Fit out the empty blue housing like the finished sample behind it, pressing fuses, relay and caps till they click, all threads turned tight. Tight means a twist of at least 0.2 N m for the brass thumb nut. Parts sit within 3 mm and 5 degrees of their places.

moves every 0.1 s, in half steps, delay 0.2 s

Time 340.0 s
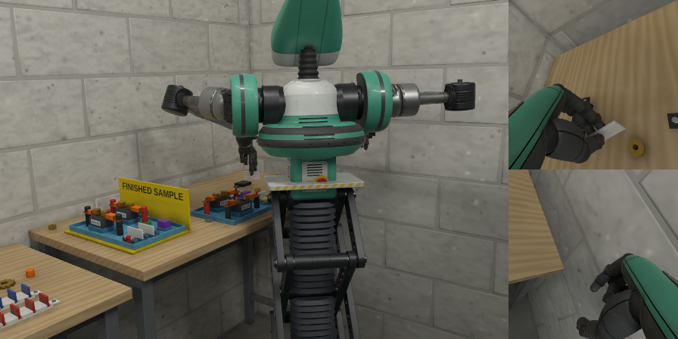C511 R611577735500600500494500600024t515520624i515574626m507544574r490540566l478539559e670524646 L498604743499600501494501400000t515461624i524447625m506446625r490458556l478458551e432523672

L519494433498464500500e504506504
L519498431498462500500e509506511
L521498431498462500500e515506517
L521496431498464500500e517508519
L519498431498464500500e522508524
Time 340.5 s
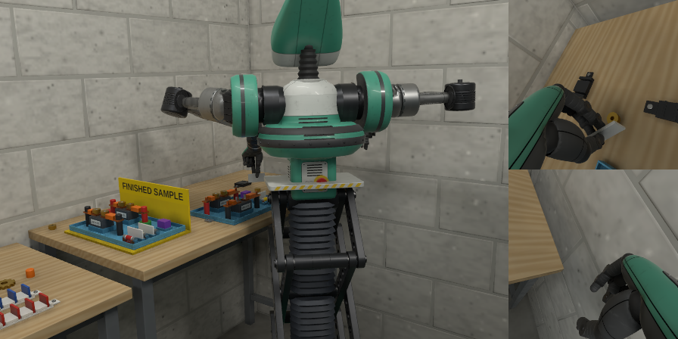C511 R611577735500600500494500600024t515520624i515574626m507544574r490540566l478539559e670525646 L503602725500600501528502404000t515461624i524447625m506446625r490458556l478458551e433525673

L520498433498464500500e528512528
L521498431498464502500e530518530
L521498429496462502500e536520532
L521496431498462500500e538524531
L519498431498464500500e540526529
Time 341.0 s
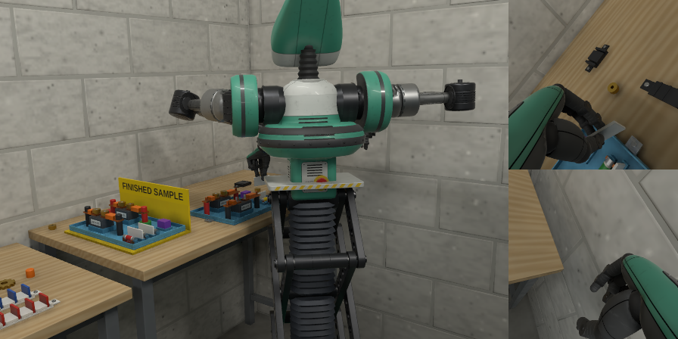C511 R611577735500600500494500600024t515520624i515574626m507544574r490540566l478539559e670525646 L507602709500600501555501416000t515461624i524447625m506446625r490458556l478458551e440529679

L519502433498464500500e544528529
L518514439498468502500e550520531
L515528449498474502500e546520527
L508536468498484500500e531520514
L503536486498492500500
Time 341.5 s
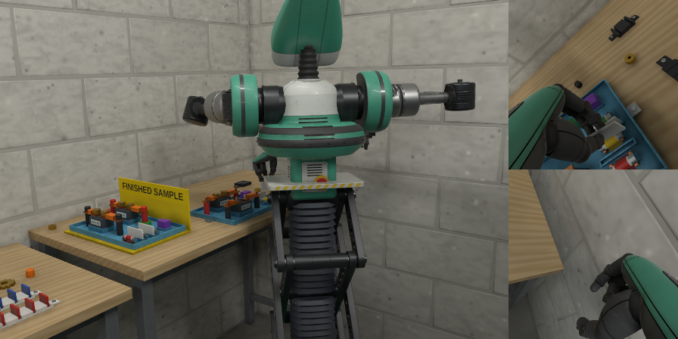C511 R611577735500600500494500600024t515520624i515574626m507544574r490540566l478539559e670524646 L512605692499600502578502437000t515461624i524447625m506446625r490458556l478458551e451535687

L500522498
Lt502487495r500499500
L500500500
hold
hold
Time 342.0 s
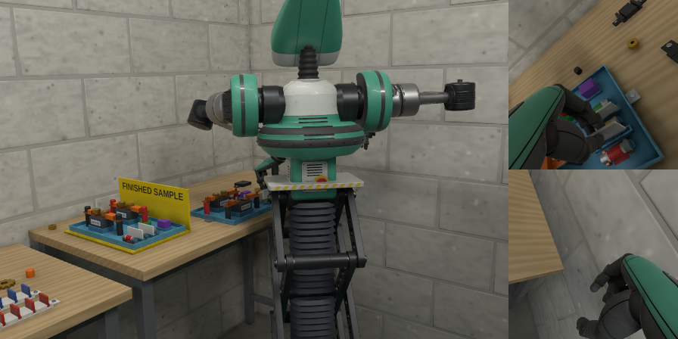C511 R611577735500600500494500600024t515520624i515574626m507544574r490540566l478539559e670525646 L512609691499600501579501439000t515461624i524447625m506446625r490457556l478458551e453538687

L500502500500498500500
L502504502500496502500
L502506502500494502500
L502506502
L500508500500498500500
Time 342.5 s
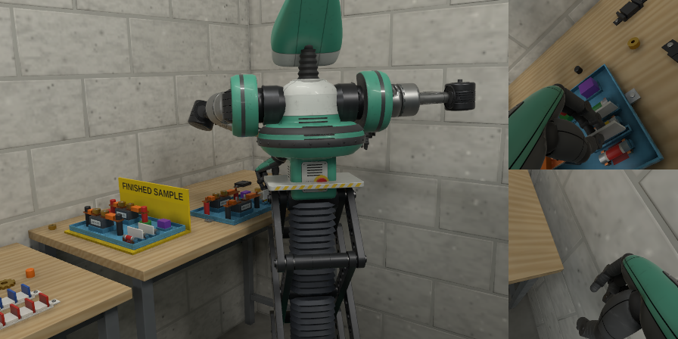C511 R611577735500600500494500600024t515520624i515574626m507544574r490540566l478539559e670525646 L512610692498600501581502441000t515461624i524447625m506446625r490457556l478458551e454538688

L500508500
L500508500
L500506500
L500506500
L500508500
